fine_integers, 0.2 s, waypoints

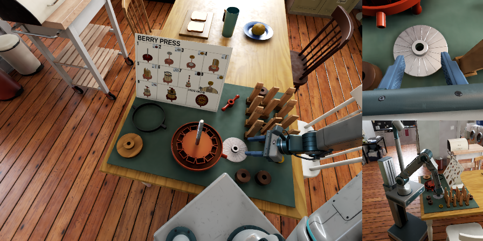R 346 232 80, -35 58 -74, 85 52 1, 54. Base. Head 52 61. Camera -36 202 763, 30 39 -87, 79 -61 0
34597,23240,8034,-11965,-21479,-4753,5414,0,0,0,9114,10622

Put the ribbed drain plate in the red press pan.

32887,24963,7422,-11965,-21474,-4753,5414,15,0,2,9109,10620
